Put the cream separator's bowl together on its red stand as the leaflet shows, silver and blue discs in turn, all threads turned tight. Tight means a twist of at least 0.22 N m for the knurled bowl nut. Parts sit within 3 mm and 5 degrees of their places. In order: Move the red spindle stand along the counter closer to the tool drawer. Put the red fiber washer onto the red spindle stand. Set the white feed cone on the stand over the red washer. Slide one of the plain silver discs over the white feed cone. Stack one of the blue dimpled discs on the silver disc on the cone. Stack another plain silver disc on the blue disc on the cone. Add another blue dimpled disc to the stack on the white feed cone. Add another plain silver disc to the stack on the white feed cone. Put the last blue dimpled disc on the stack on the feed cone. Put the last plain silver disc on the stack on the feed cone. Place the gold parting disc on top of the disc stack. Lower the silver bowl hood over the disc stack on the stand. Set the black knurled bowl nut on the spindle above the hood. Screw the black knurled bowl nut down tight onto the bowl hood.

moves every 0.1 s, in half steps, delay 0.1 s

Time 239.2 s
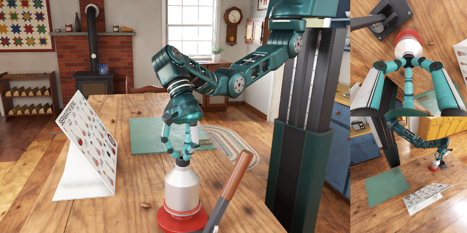C518 R506577417500600500443500582015t500484652i514508652m486508652e544543472

R500512500500608500500
R500510500500608500500
R500510500500604500500
R499502498500568500500
R501494497500528500500
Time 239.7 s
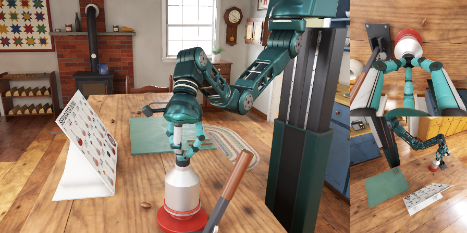C518 R506577418500600500540500592015t500484652i514508652m486508652e552556472

R499494498500508500500
R500496500
R501498502
hold
hold
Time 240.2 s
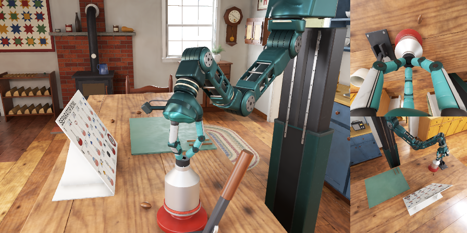C518 R506576417500600500552500586016t500484653i514508653m486508653e553556471

hold
R500500500500458500500
R500500500500416500500
R498498501500396500500
R498498501499394498500
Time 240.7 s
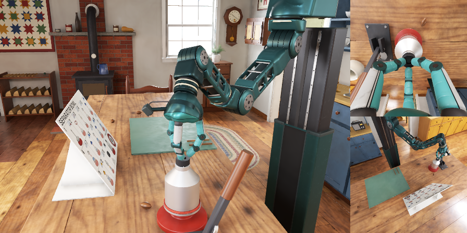C518 R506576417500600501525499597016t500484653i514508653m486508653e551554472

R498500501499396498500
R499500498497398499500
R499500498497408499500
R500498500499418498500
R500502500500434500500
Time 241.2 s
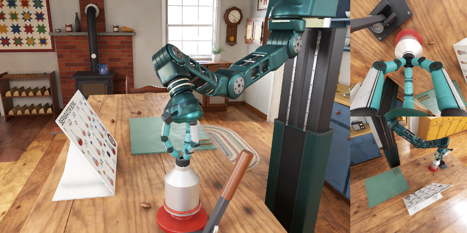C518 R506576417500600500438500578016t500484653i514508653m486508653e543539472

R500508500500462500500
R500516500500498500500
R500512500500538500500
R500512500500568500500
R500512500500586500500
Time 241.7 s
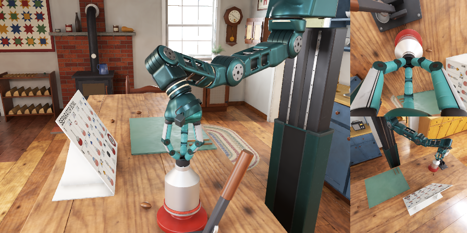C518 R506577417500600500420500560016t500484652i514508652m486508652e542533470

R500512500502598499500
R500510500502604499500
R500510500500608500500
R500510500500608500500
R500510500500606500500
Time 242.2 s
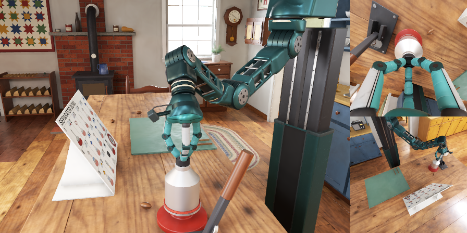C518 R506577417500600500499500600015t500484652i514508652m486508652e549552473

R500504500500580500500
R500496500500540500500
R498494501500486500500i501501500
R498494501500436500500
R498496501500406500500
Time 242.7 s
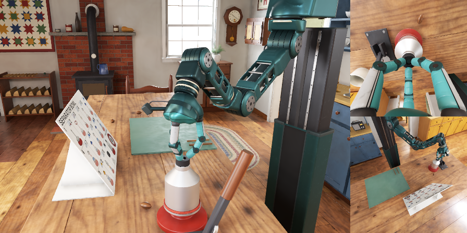C518 R506577417500600500550500587016t500483653i514508653m486508653e553556472

R500498500498396501500i499500500
R500500500497396499500
R499500498499396498500
R497498499500402500500
R500498500500414500500
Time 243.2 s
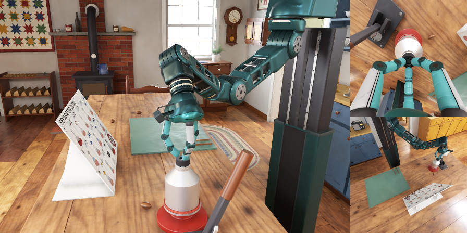C518 R506576418500600500458500591016t500483653i514508652m486508653e545545473

R500500500499426498500
R500506500499450498500
R500514500
R500514500501522502500
R500512500501558502500
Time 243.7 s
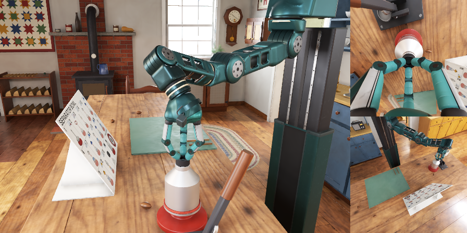C518 R506577417500600500417500556016t500483653i514508652m486508653e541528470

R500512500500580500500
R497512499499594498500i501500500
R499510498500604500500
R500510500500608500500
R502510499500608500500
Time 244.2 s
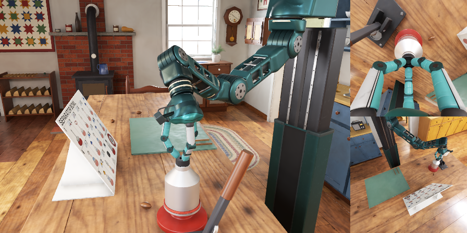C518 R506577418500600500472500596015t500484652i514508652m486508652e546548473

R499510498500606500500
R499508498500594500500
R499500498500556500500
R499494498500522500500i501501501
R497492499
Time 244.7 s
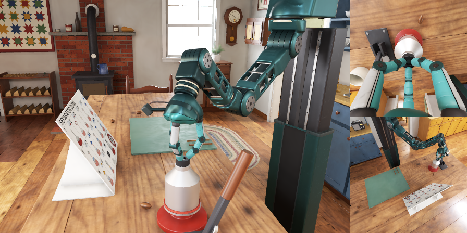C518 R506577418500600500549500587015t500484652i514508652m486508652e553556472

Ri500500501
R503498501i499500500
hold
R502500499500488500500
R500502500500450500500
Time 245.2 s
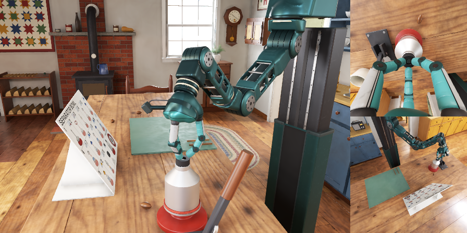C518 R506576417500600500552500586016t500484653i514508653m486508653e553556471

R498502501500414500500
R496500502500398500500
R498498501500396500500
R500498500499396498500
R500498500499400498500
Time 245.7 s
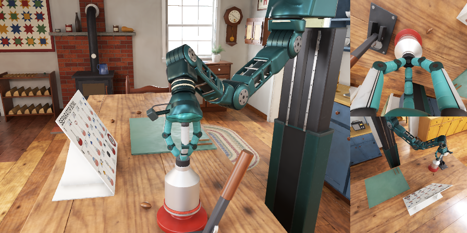C518 R506576418500600501493499600016t500483653i514508653m486508653e547550473

R499498498497410499500
R499500498498420501500
R498504501500440500500
R500512500500468500500
R500514500500506500500
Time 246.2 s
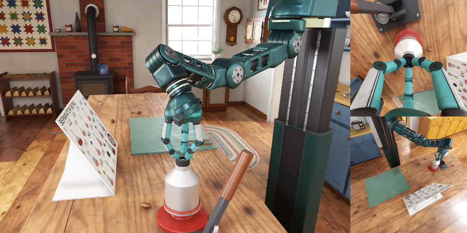C518 R506576417500600500422500563016t500483653i514508653m486508653e541531470

R500512500500544500500
R500512500502572499500
R500512500502588499500t500501500
R500510500499600498500
R503510501499606498500
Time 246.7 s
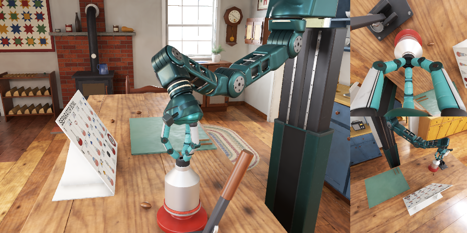C518 R506577417499600500448499586016t500483653i513508652m486508652e544543472

R502510499500608500500i501501500
R502510499500608500500
R502510499500604500500t500502499
R501502497498572501500i502501501
R501494497498532501500
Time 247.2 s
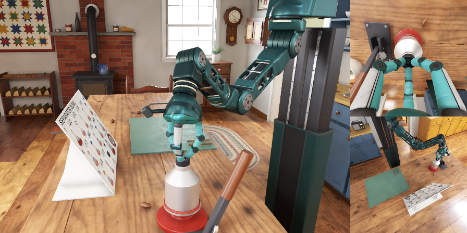C518 R506577418500600500539500592015t500483653i514508652m487508652e552556472

R500492500500510500500t500502499
hold
Rt500499500i499500500
hold
hold
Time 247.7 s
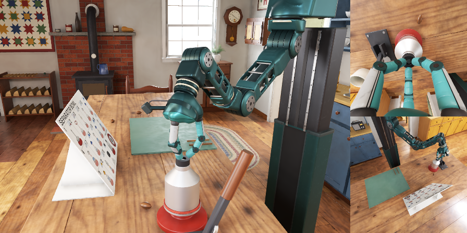C518 R506576417500600500552500586016t500485652i515509653m486508653e553556471

hold
R500500500500458500500t500495500i504502500m496502500
R500500500500416500500t500490500i509505500m491505500
R496498502500396500500t500487500i512507500m488507500
R496498502499394498500t500490500
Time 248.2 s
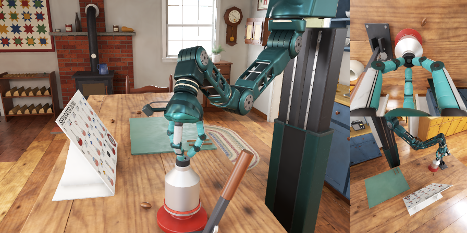C518 R506576417500600501534499594020t500481652i516509653m484509653e551554472

R498500501499396498500
R499500498497398499500
R499498498497408499500
R500498500500420500500
R500502500500434500500
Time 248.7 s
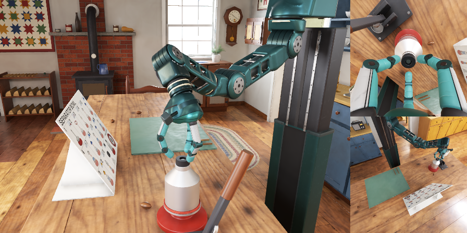C518 R506576417500600500438500578045t500469652i527515653m473515653e543539472

R502508499500462500500
R500514500
R500522500500498500500
R500522500
R500514500
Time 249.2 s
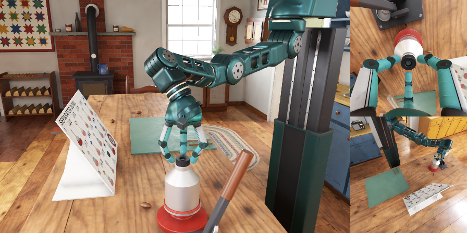C518 R506578417500600500417500556045t500469652i527515653m473515653e541530470

hold
hold
hold
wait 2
R501500502
hold
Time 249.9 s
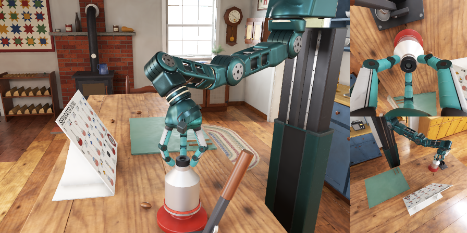C518 R506581417500600500417500556045t500469652i527515653m473515653e541530470

hold
hold
Rt500503500i496498500m504498500
Rt500505500i495497500m505497500
hold
Rt500505500i495497500m505497500
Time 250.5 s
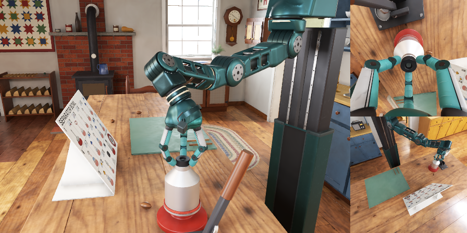C518 R506581418500600500417500556037t500473652i523514653m477513653e542531470

Rt500503500i498499499m502499499
Rt500509496i487493494m513493494
Rt500515493i480488489m520488489
Ri481489490m519489490
R498498501500510500500
R498498501500540500500
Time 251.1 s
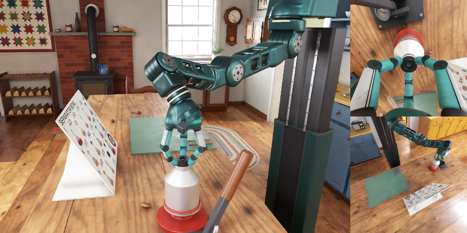C518 R506581418500600500417500556030t500476652i520512652m480512652e542531470

R498498501500568500500t500515493i479488489m520488489
R498498501500592500500t500517492i477487487m522487487
R498498501500606500500m523487487
R500498500498612501500
R500498500499612503500
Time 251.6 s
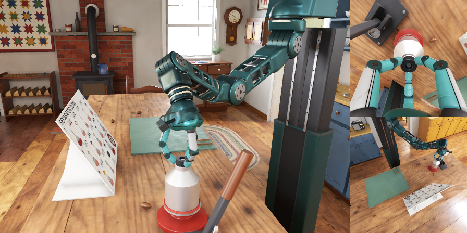C518 R506581417500600501457500590030t500476652i520512652m480512652e546549473

R501498502500612500500
R500498500500604500500
R504498498500564500500i480488488
Ri482490489
R502498495501506502500
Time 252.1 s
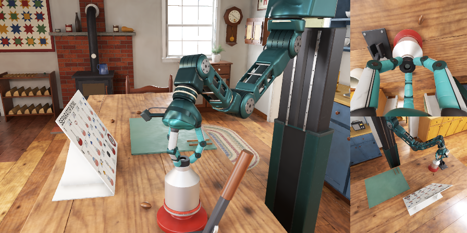C518 R506581418500600500547500588030t500476651i518510651m478512652e554559473

R501498493500504500500
hold
Rt500520491i481489489m523486486
R501498493500500500500t500514494i487492493m517489491
R501498493500496500500t500504499i496498499m505497498
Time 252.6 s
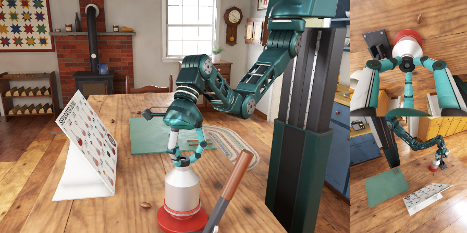C518 R506581418500600500551500586029t500475652i518510651m480512652e554559473

R501498493500486500500t500499500i501500500m499500500
R502500495500458500500t500499500i501500500m499501500
R500500496502428499500t500498499i501500499m499501499
R501502497501404497500t500497500i500500499m498501500
R501500497499404498500t500496500i501501499m497502500
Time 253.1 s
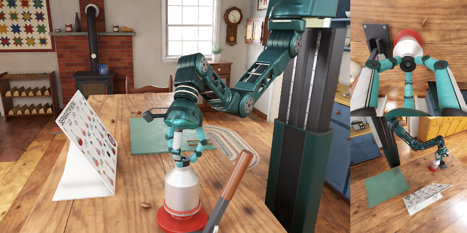C518 R506581418499600500525500597035t500473652i521512652m478513652e552557474

R500500500499438498500t500498500
Rt500501500
Rt500501500
Rt500501500
Rt500501501i499500501m503498500
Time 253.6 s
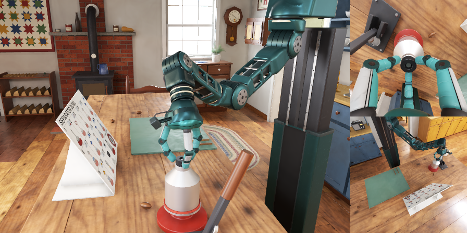C518 R506581417500600500479500598039t500471652i523513651m475514652e548551474

Rt500503501i502501501m504498500
Rt500504500m504498500
Rt500505500m504498500
Rt500503499i495497499m505497498
Rt500511495i484491493m515491492
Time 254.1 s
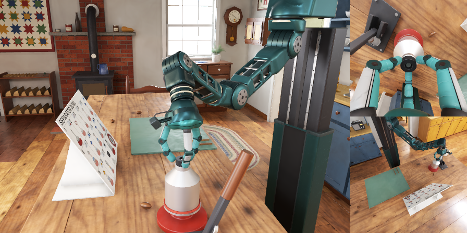C518 R506581418500600500479500598036t500474652i524514652m478513653e548551474

Rt500513494i482489492m518490491
Rt500510496i487493494m514492493
R500498500498508501500t500512495i485492493m516490492
R500498500500542500500t500514494i483490491m519489490
R500498500500578500500t500515493i482489490m520488489
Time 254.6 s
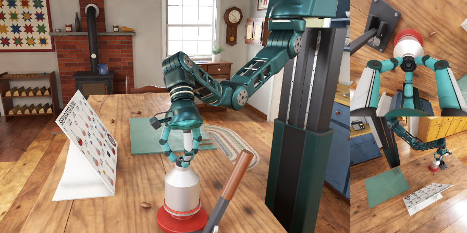C518 R506581418500600500481500598031t500476652i521512651m479512652e548552474

R499500498500600500500t500517492i480488489m522487487
R498500501500598500500t500518491i476486486m523486486
R499500503500564500500t500518491i474485485m524485485
Rt500519490m527484483
R501500497501508502500t500521489m527484483
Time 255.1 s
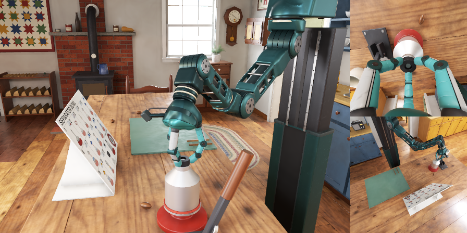C518 R506581418501600500546500589030t500477651i520511651m479512651e554558473

Rt500523489i476486485m526484483
Rm526484483
R498500496500502500500t500517492i482489490m519488489
R498500496500498500500t500505498i494497498m506496498
R498500496500488500500t500499500i501500500m499500500
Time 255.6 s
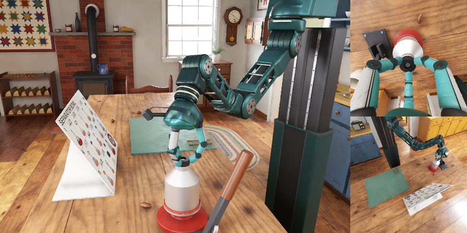C518 R506581418500600500550500586029t500475651i519511651m481511651e554559473

R498500496500466500500t500499500i501501500
R498502496502440499500t500498500i501501500m499501500
R499502498502414499500t500498500i501501500m499501500
R500500500500406500500t500497500m498501500
R500498500497440499500t500499500i501500499m498501499
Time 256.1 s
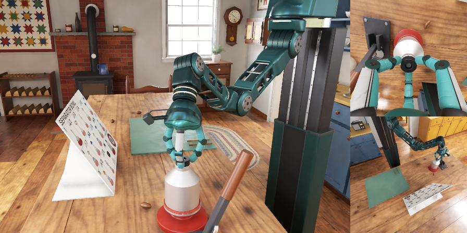C518 R506581417500600500521500598035t500473652i522513652m478513652e551556474

R500498500497478499500
R501500502499496498500m500500499
Rt500501500
R500500500t500501501i500500502m500500502
Rt500503501i499499502m501499502
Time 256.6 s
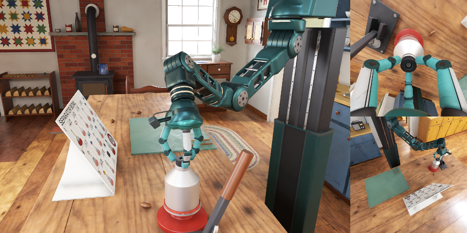C518 R506581418500600500484500599038t500472652i523513651m476514651e548552474

Rt500504500m502499501
Rt500505500i496498500m504497500
Rt500503499i495497498m505497498
Rt500511495i485491492m516491492
R500500500500508500500t500518491i476486486m524486486
R500500500501536502500i477487487m523487487
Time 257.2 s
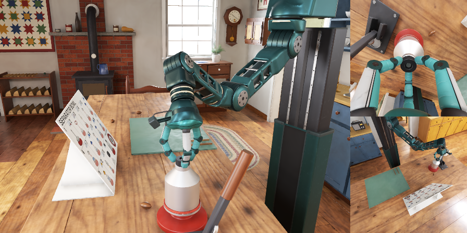C518 R506581418500600500484500599032t500476652i521512652m478512652e548552474

R500498500501566502500t500518492m523487487
R500498500500592500500i477487487m524486487
R499498503500598500500t500517492i476486486m522487487
R498498505500566500500t500515493m521488488
Ri478487487
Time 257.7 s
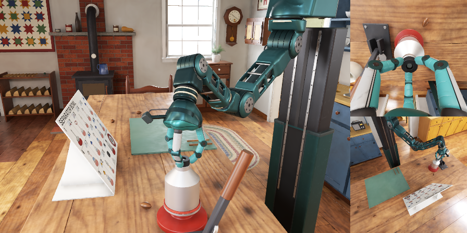C518 R506581417500600500541500591029t500478651i520512652m479512652e553558473

R506500499500508500500t500514494i481489489
Rm523487488
hold
Rt500510496i487493494m516491493
R506498499t500503499i496498499m505497499
R506496499t500499500i501500500m499500500
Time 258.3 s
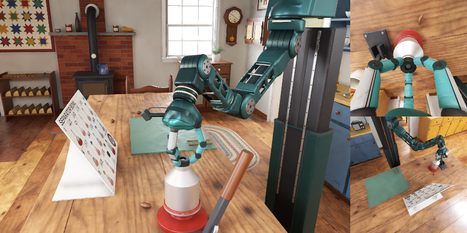C518 R505581418500600499550501587030t500478651i519511652m477513652e554559473

R506492499502500499500
R503486501502496499500t500499499i501500499m498501499
R498474505500490500500t500499499i500500499m498501500
R493464514500486500500t500494500i505503499m494503500
R485456526500488500500t500487500i511507500m490506500
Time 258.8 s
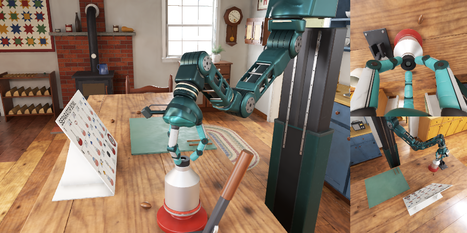C518 R506579418500600500548500588035t500475652i522513652m476514652e553557472

R476454541t500483501i516509501m486508500
R464452557500500500500t500482501i517510501m484509501
R458454569500504500500t500484500i515509500m486508500
R455460572500508500500t500489500i510506500m492505500
R457464571500510500500
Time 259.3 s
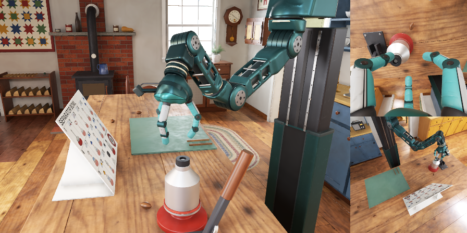C518 R499566430500600500544500590079t500452652i541523653m458524653e546552477

R461474565502510499500
R467478554502508499500
R475484542500506500500
R481490530500504500500
R490496517
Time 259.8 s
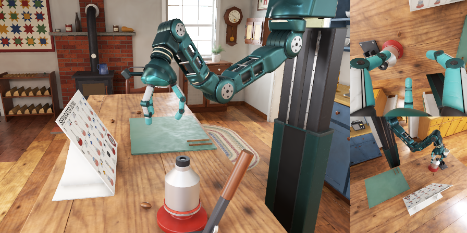C518 R489559445500600500550500586089t500447652i546526653m454526652e538548484

R496498506
hold
hold
hold
hold
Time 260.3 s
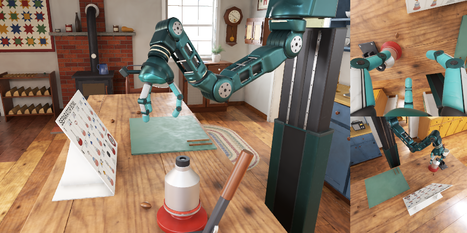C518 R488559448500600500551500586089t500447652i546526653m454526652e537548486

hold
hold
hold
hold
hold
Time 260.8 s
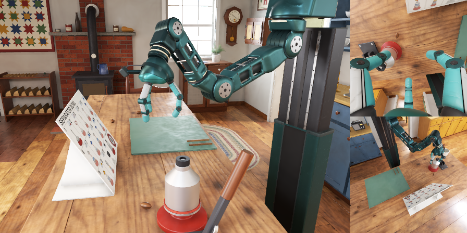C518 R488559448500600500551500586089t500447652i546526653m454526652e537548486

hold
hold
hold
hold
hold
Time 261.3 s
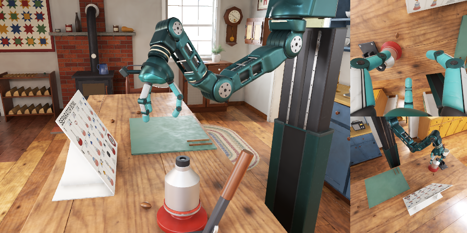C518 R488559448500600500551500586089t500447652i546526653m454526652e537548486

done
